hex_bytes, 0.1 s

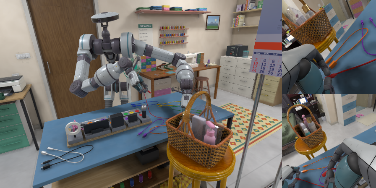R 25 360 1018, 68 73 2, -20 21 -96, 0, tips 24 48 134, 28 69 136, 9 55 84. L 278 556 966, -2 99 -15, 14 15 98, 0, tips 24 -43 133, 27 -68 136, 9 -56 81. Base. Camera 576, -2 35 94, 100 4 0

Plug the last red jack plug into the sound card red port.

84F7EA79689674E717FF280080080080080080080080080080F7E36D37DF85D7E2FEC800800800800800800800800800800800800
